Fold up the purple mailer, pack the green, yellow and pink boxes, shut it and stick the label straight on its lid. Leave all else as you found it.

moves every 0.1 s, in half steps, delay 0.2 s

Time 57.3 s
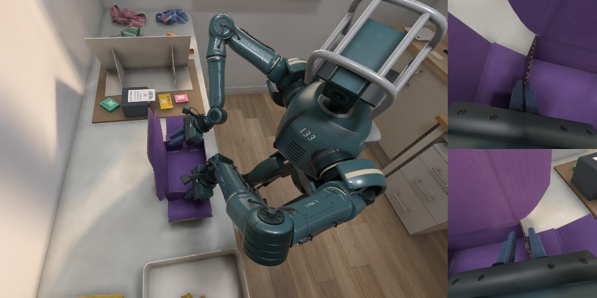C554 R468684386423562486482500598029e508605451 L485696333451587491483500599002e532608278

R498486614506500457500e580556624
R484502623507500459500e572564598
R473512622505500473500e569556578
R467520616e563558561
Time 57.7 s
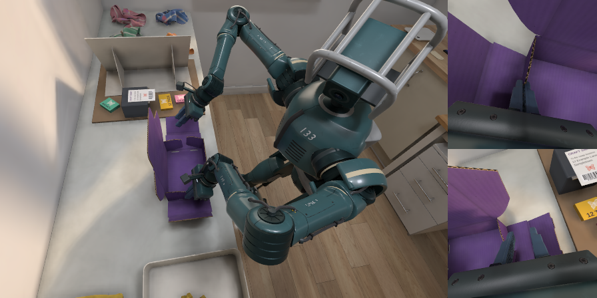C554 R471677406444582490482500598030e523608477 L485696333451587491483501598002e532608278

R469544602
R476562583
R486546549
R495516518
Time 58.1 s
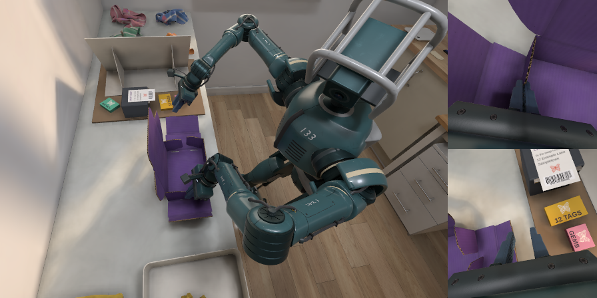C554 R465683428451587491482501598030e536621491 L485696333451587491483501598002e532608278

hold
hold
R503530496500500500536
R505554493500502500500e489518496
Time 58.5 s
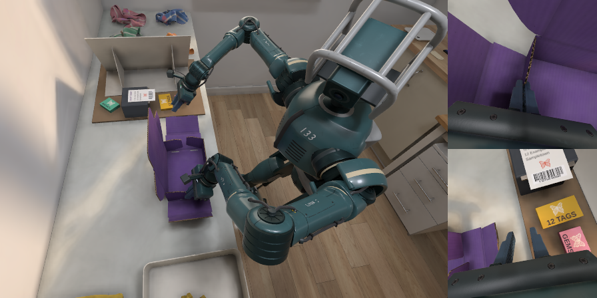C554 R463687432451586491482500598030e539624493 L485696333451587491483500598002e532608278

R506540486
R506506475
R505482464
R507476459
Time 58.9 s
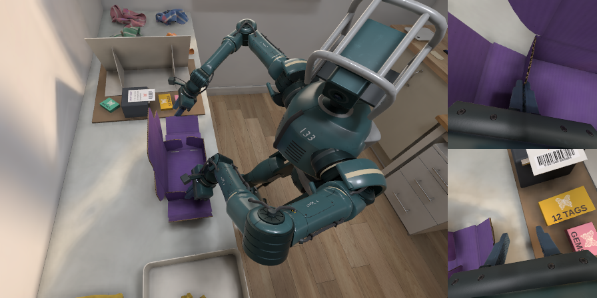C554 R464694430451587491483500599057e537626492 L485696333451587491483500598002e532608278

R507472454
R509472449
R508468447
R508464447
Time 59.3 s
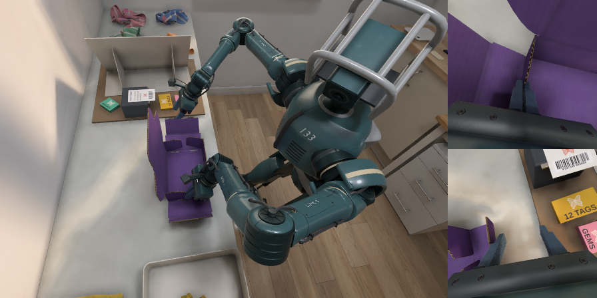C554 R466689422451587491483500599066e533624489 L485696333451587491483500599002e532608278

R507464450
R508468452
R506478466
hold
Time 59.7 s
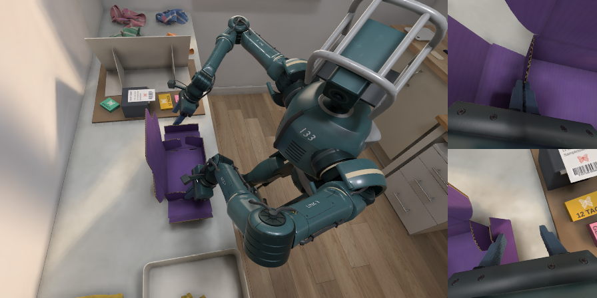C554 R468682411451587492483500599066e526620483 L485696333451587492483499599002e532608277

hold
hold
R510480511501500488540e509484505
R524466522502498477540e514478506
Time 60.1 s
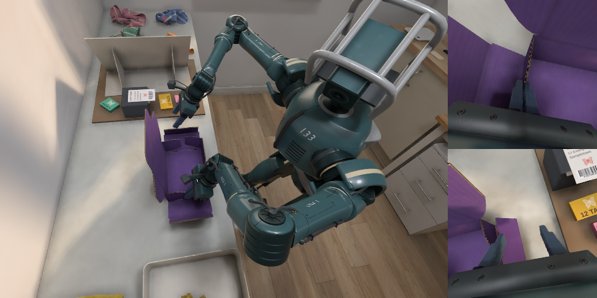C554 R468680408451587492483500599066e524618481 L485696333451587492483500598002e532608277

R542494518503498470539e510488506
R554540511505500469500
R546574509506500471500
R531582505505500473500
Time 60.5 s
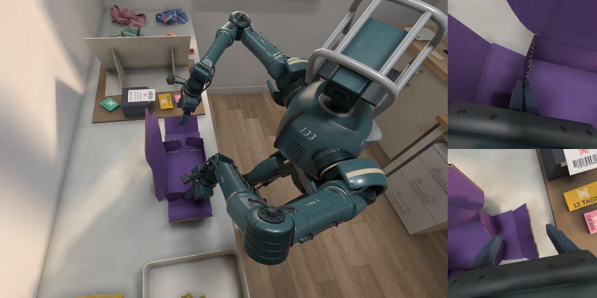C554 R475678412466594494483500598094e526615482 L485696333451587491483500598002e532608278

R516558474503500479500
R511524439502500481500
R510504429502500481500e446486435
R515502439504500480500e456488441
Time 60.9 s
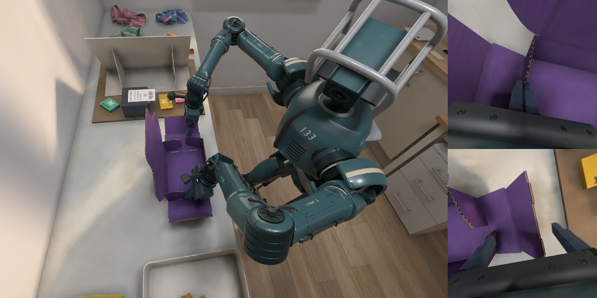C554 R481692409483598497483500598110e521619479 L485696333451587491483500598002e532608278

R524500453502500481500e469494455
R533502462502500481500e477494462
R535502472502500486500e485496474
R533502482502500490500
